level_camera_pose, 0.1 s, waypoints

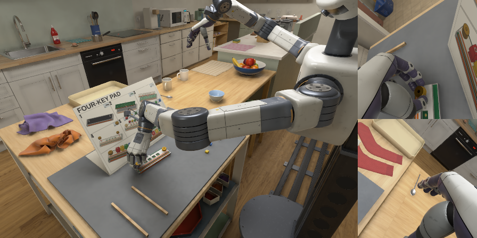R 93 232 1066, 0 100 0, -83 0 56, 96, tips 15 -12 123, 21 106 124, 4 106 125, -13 107 122, -28 104 102. L -183 585 608, 0 100 0, 41 0 91, 14, tips 16 -34 123, 23 -63 124, 6 -63 124, -10 -40 65, -22 -39 59. Base. Camera 633, -1 53 85, 100 3 0
R523558517500600500417500556096t500500500i500500500m500500500r500500500l500500500 L454646402500600500541500591014t500500500i500500500m500500500r500500500l500500500 B500500500

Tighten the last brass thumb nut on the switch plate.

R523558516 L454646402500600500582500557000t501483493i499507497m500509496r500500499l501500499
